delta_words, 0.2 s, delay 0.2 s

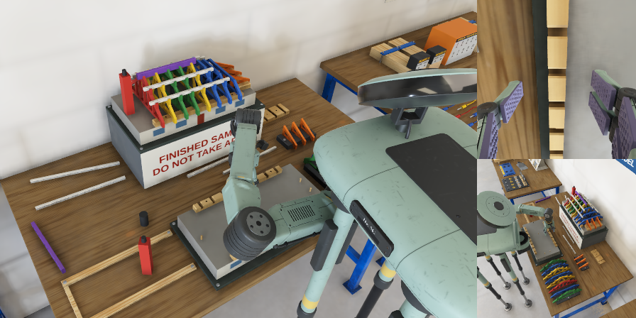R 77 969 934, 0 100 0, 57 0 -82, 76. Base. Camera 1062, 5 68 73, 100 -7 0

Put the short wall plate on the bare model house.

R right 41 up 28 away 62 tipaway 0 B500500500
